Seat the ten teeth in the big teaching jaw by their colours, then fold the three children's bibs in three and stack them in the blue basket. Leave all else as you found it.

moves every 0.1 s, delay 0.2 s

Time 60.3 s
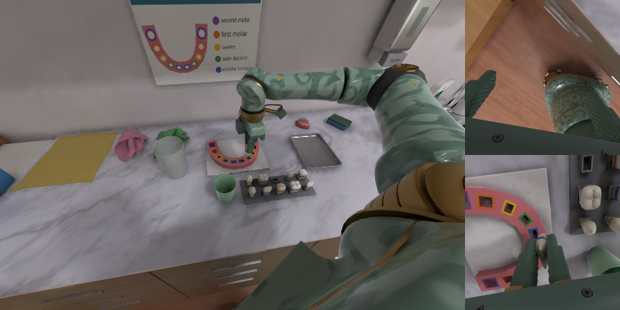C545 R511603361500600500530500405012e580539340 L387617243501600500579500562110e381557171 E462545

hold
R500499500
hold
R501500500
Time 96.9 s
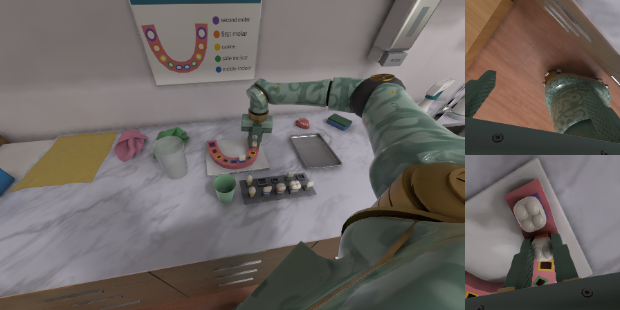C545 R522619383500600500600500491022e578545341 L387617242501600500579500562110e381557170 E462545

hold
R500504500
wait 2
R500502500500500500510
R500500499
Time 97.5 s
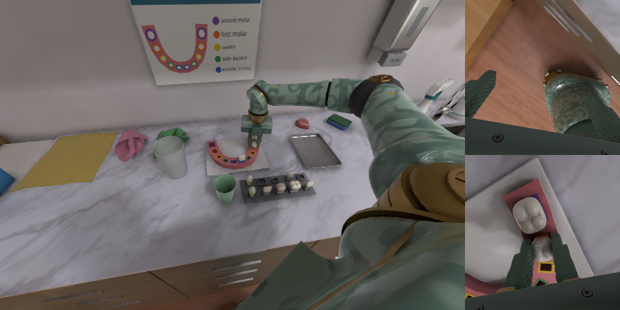C545 R522619383500600500600501491022e578545341 L387617242501600500579500562110e381557171 E462545

hold
hold
hold
hold
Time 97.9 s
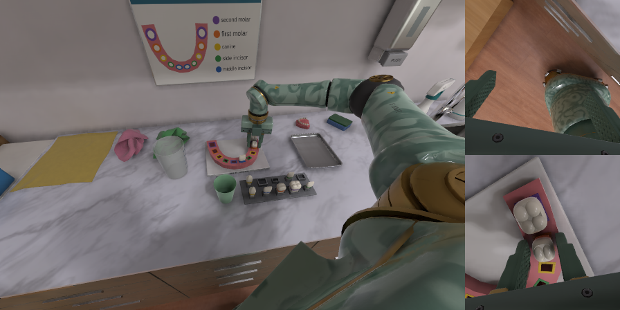C545 R522619383500600500600500491032e578545341 L387617242501600500579500562110e381557170 E462545

R500489500
R500478499
R500470496500503500500
R500469493500507499500
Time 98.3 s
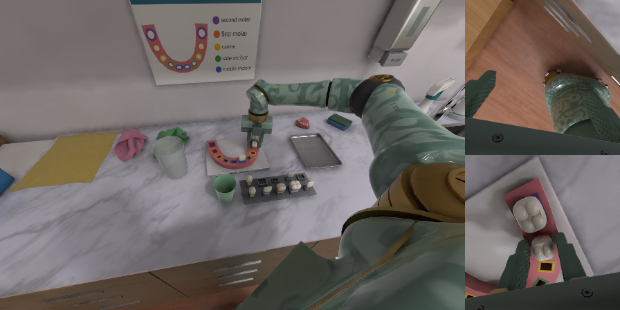C545 R522616383499600500600501491032e579543341 L387617242501600500579500562110e381557170 E462545

R498479487500512500500
R497493482500516500500
R497500479499518500500
R497500479499518500500
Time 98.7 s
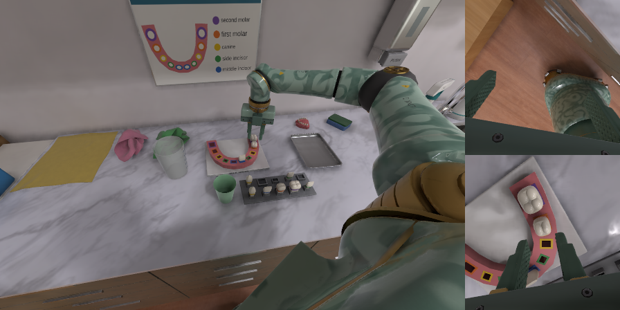C545 R521606379500600501597500478032e582541339 L387617242501600500579500562110e381557170 E462545

R496500479500518500500
R496500479500518500500
R497499479500519501500
R497499479500519501500
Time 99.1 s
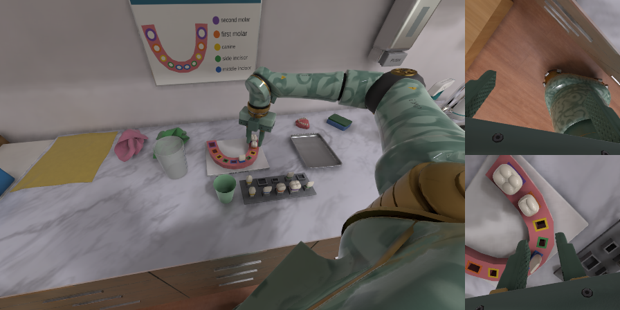C545 R520606371500600500590500456032e584541338 L387617242501600500579500562110e381557170 E462545

R497500479499518500500
R497500479499518500500
R496500479500518500500
R496500479500518500500
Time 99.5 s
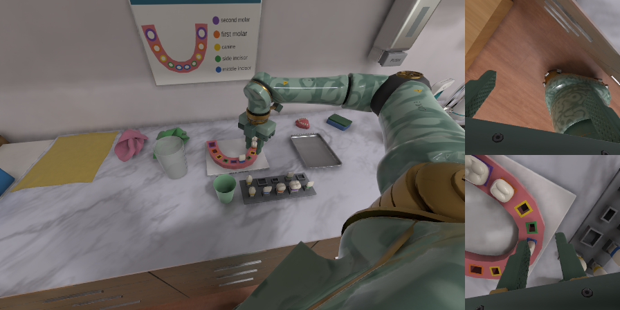C545 R518606361500600500572500431032e586542337 L387617242501600500579500562110e381557170 E462545

R497500479499518500500
R497499479499519501500
R496499480500518501500
R496500479500518500500
